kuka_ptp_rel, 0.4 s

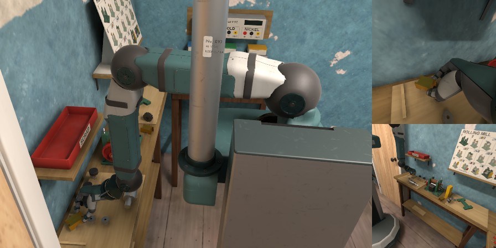R joints -84 82 98 -47 45, 87 543 53, -39 34 -85, 66 75 0, 11, tips 11 31 124, 16 70 125, 6 45 63. Torso joints 935. Base. Camera -538 160 890, 81 7 -58, 11 -99 2

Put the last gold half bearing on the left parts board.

PTP_REL {A1 0.04, A2 3.26, A3 -3.31, A4 0.05, A5 -0.03}
GRIP(0.0)
